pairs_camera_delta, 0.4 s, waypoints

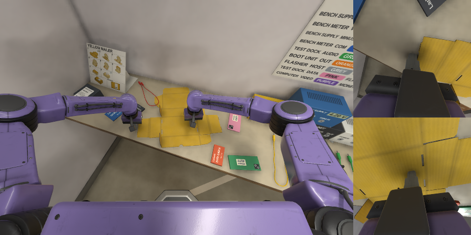R 86 36 783, 0 56 83, 100 -6 4, 0. L -237 55 774, -9 56 82, 99 0 11, 0. Base. Head 0 56. Camera 685, 0 -56 -83

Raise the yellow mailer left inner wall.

R: position x=+0 y=+4 z=+5 rotation rx=-0.1 ry=+0.0 rz=+0.1 grip=+1 | L: position x=+13 y=-4 z=-6 rotation rx=+0.2 ry=+0.2 rz=-0.6 | base forward=+0 left=+0 turn_left=+0.0 | head pan=-0.1 tilt=+0.0
